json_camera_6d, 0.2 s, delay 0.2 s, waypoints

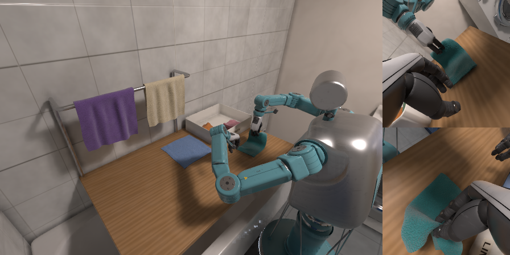R 425 44 1225, 31 62 72, -63 70 -33, 4, tips 13 30 126, 22 48 125, 4 49 126. L 241 120 1076, 15 76 63, -67 55 -50, 28, tips 15 -25 124, 21 -68 125, 4 -69 125. Base. Camera 762, -1 -86 -51
{"right": {"position": [0.425, 0.044, 1.225], "rotation": [0.712, 0.355, -0.606, -0.632, 0.699, -0.334], "gripper": 0.004, "thumb": [0.013, 0.030, 0.126], "index": [0.022, 0.048, 0.125], "middle": [0.004, 0.049, 0.126]}, "left": {"position": [0.241, 0.120, 1.076], "rotation": [0.728, 0.346, -0.592, -0.669, 0.547, -0.503], "gripper": 0.028, "thumb": [0.015, -0.025, 0.124], "index": [0.021, -0.068, 0.125], "middle": [0.004, -0.069, 0.125]}, "base": [0.000, 0.000, 0.000]}

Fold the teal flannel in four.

{"right": {"position": [0.402, 0.063, 1.210], "rotation": [0.712, 0.359, -0.604, -0.563, 0.806, -0.184], "gripper": 0.000, "thumb": [0.016, 0.048, 0.121], "index": [0.020, 0.041, 0.122], "middle": [0.004, 0.045, 0.124]}, "left": {"position": [0.240, 0.120, 1.076], "rotation": [0.734, 0.343, -0.587, -0.663, 0.551, -0.507], "gripper": 0.029, "thumb": [0.015, -0.025, 0.124], "index": [0.021, -0.069, 0.125], "middle": [0.004, -0.068, 0.125]}, "base": [0.000, 0.000, 0.000]}
